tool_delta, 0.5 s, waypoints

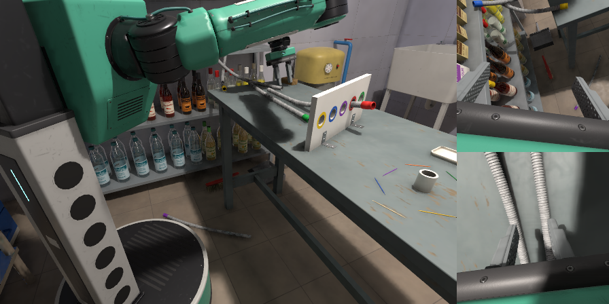R 224 241 998, 21 96 -19, -94 14 -32, 39. L -461 -3 1251, 66 68 32, 3 40 -91, 110. Camera 1148, -2 50 87, 100 3 0

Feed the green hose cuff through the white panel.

R567514498497525503503 L500500500500500500500
